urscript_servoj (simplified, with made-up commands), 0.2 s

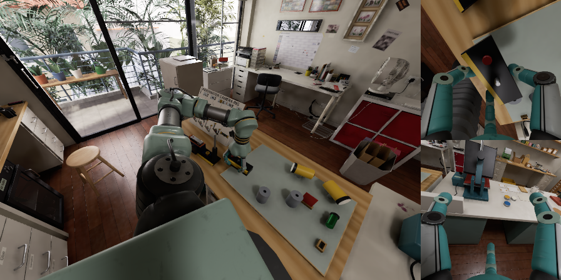R joints 138 53 105 124 47 129 58, 271 -543 280, 95 10 -29, 2 -97 -25, 142, tips 0 -82 147, 71 41 147, -71 41 147. L joints 71 83 -83 124 -129 98 35, 341 416 148, 0 0 -100, 92 39 0, 59, tips 0 42 147, 29 -19 145, -29 -19 146. Torso joints 488. Base. Head 66 41. Camera 58 77 671, 30 69 -66, 92 -40 0
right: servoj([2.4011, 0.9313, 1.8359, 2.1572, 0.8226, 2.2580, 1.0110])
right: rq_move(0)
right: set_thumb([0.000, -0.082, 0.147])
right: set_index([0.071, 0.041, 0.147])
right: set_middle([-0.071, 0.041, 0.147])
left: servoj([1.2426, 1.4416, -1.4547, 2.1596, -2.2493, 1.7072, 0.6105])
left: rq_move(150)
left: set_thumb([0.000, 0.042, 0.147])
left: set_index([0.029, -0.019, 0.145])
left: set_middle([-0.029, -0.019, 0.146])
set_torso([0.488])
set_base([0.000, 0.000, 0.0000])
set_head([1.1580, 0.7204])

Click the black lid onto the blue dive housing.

right: servoj([2.4001, 0.9309, 1.8368, 2.1573, 0.8237, 2.2579, 1.0114])
left: servoj([1.1981, 1.6446, -1.4707, 2.1906, -2.1915, 1.5966, 0.4957])
left: rq_move(176)
left: set_thumb([0.000, 0.028, 0.144])
left: set_index([0.024, -0.010, 0.143])
left: set_middle([-0.022, -0.009, 0.143])
set_base([0.000, 0.000, -0.0001])
